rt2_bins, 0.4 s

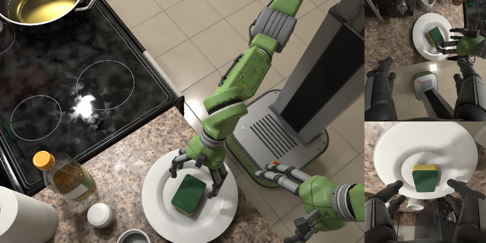R 661 67 84, 42 19 -89, -42 91 0, 90, tips 18 -53 147, 18 53 147, -18 53 147, -18 -53 147. L 572 235 229, 26 -35 -90, -18 -93 31, 126, tips 18 74 147, 18 -74 147, -18 -74 147, -18 74 147. Camera 797 197 877, -24 -33 -91, -81 58 0

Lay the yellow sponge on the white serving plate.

0 94 112 164 128 128 128 71 128 128 128 128 128 128 128 128 128 128 128 128 128 128 128 128 128 128 0 128 128 128 128 128 128 128 128 128 128 128 128
